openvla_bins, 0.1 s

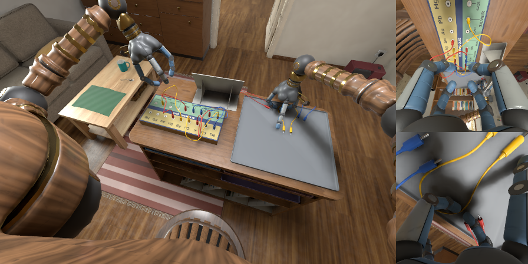R 456 -133 952, 0 55 83, -96 -24 16, 14, tips 0 -17 162, 143 0 160, 0 17 162, -146 0 157. L -149 -235 719, 43 61 66, -38 -54 75, 51, tips 0 35 179, 35 0 179, 0 -35 179, -35 0 179. Base. Camera 724, 0 -55 -83

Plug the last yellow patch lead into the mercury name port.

128 128 128 128 128 128 20 128 128 128 128 128 128 128 128 128 128 128 128 126 123 132 127 131 125 66 128 128 128 128 128 128 128 128 128 128 128 128 128 128 128
